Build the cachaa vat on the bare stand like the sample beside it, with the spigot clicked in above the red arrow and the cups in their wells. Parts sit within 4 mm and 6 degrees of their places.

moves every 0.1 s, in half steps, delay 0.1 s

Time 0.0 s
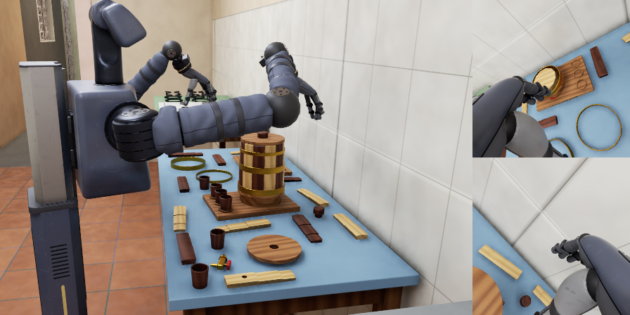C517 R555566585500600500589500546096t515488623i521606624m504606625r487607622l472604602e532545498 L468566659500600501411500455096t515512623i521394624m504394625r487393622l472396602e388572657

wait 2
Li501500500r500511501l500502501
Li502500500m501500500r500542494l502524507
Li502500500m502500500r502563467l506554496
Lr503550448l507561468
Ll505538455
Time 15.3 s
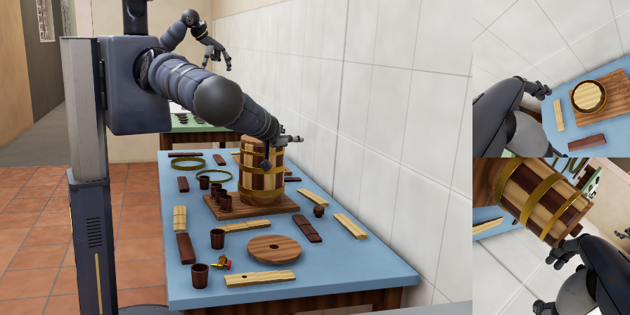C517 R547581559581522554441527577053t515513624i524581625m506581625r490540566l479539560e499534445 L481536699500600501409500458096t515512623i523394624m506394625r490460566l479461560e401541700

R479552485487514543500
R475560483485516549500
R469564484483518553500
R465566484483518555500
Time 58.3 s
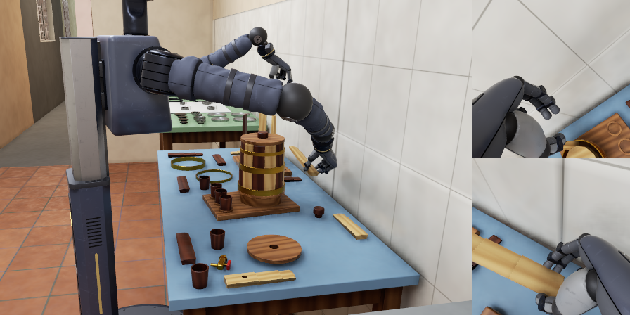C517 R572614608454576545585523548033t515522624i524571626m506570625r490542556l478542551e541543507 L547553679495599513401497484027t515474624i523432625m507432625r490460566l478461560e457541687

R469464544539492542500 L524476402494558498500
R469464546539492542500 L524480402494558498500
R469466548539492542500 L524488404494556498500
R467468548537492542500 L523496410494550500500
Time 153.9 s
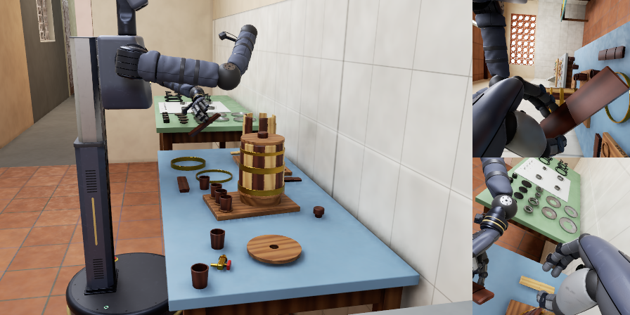C517 R499546719484599506486492599027t515526625i524567625m506568626r490540566l479539560e496538625 L472593714562555444545533583033t515477624i524429625m506429625r490458556l478458551e394553806

R468472526502468500500 L548424499475530459500e537582458
R473484522502476500500 L544426525475530459500e537576454
R479494515502484498500 L537432548475530459500e541568451
R485504509500490500500 L528442560478528461500e541558451
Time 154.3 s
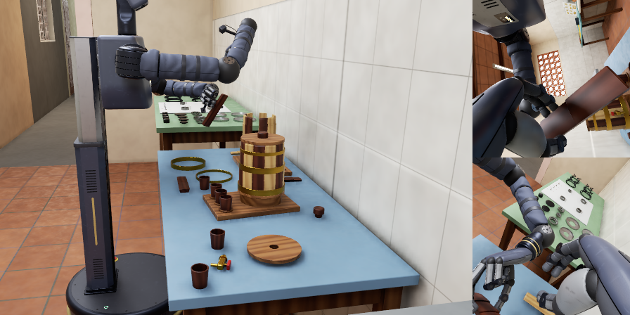C517 R493539724483599503464491593027t515526625i524567625m506568626r490540566l479539560e495533635 L482575713559524423572528563033t515477624i524429625m506429625r490458556l478458551e402569797

R492508502500494500500 L518456565480524467500e541548453
R498508500 L509470556486520475500e536532464
L504482540491514483500e527518476
L501488522495508490500e515508487
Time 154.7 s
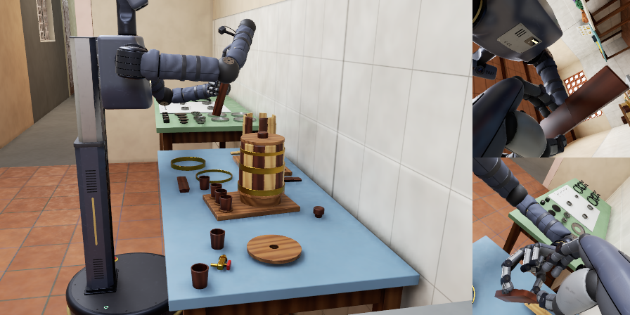C517 R491541726484599503459491591027t515526625i524567625m506568626r490540566l479539560e494534637 L486564726546499411588517545033t515477624i524429625m506429625r490458556l478458551e411579788

hold
hold
hold
hold
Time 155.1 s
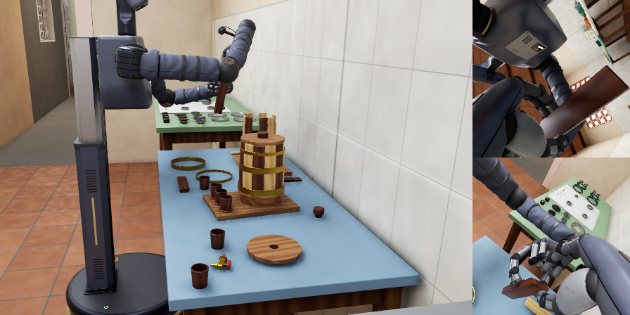C517 R491541726484599503459491591027t515526625i524567625m506568626r490540566l479539560e494534637 L486562729543495410590514542033t515477624i524429625m506429625r490458556l478458551e413581786

R498504500t500505500i499496500m501495499
R498512500502500502500t500506500m501494499
R496522500i500496500m500494500
R494530500502500502500t500505500i500496500m500495500
R494534502502500502500t500505500i500496500m500495500
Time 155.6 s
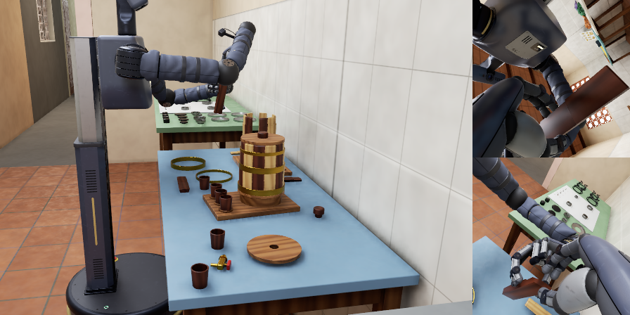C517 R490543726483598504459489591017t515531625i523563625m507562625r490540566l479539560e494536636 L486563729543495410590514542033t515477624i524429625m506429625r490458556l478458551e413580786

R494534502t500505500i500495500m500495500
R496526500t500505500i500495500m500495500
R496516500t500500499i500495500m499500500
R498508500t500500499i500495500m500501499
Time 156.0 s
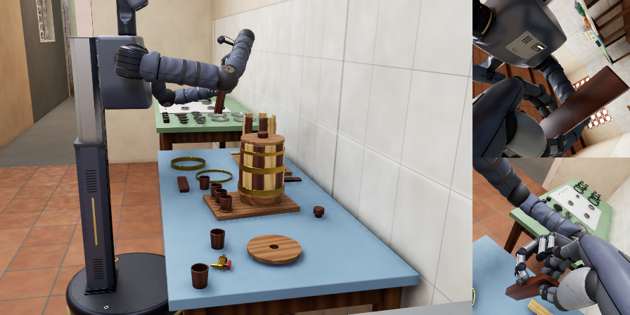C517 R489550726482598504459488590008t515535625i524558625m507558626r490540566l479539560e494541635 L486563729543495410590514542033t515477624i524429625m506429625r490458556l478458551e413580786

Rt501508498i499498499m500496498l500500499
Rt502517495i499496498m500492497r500500497l501500498
Rt503524492i498492496m499489496l501500497
Rt503523491i498490496m499489495r500500497
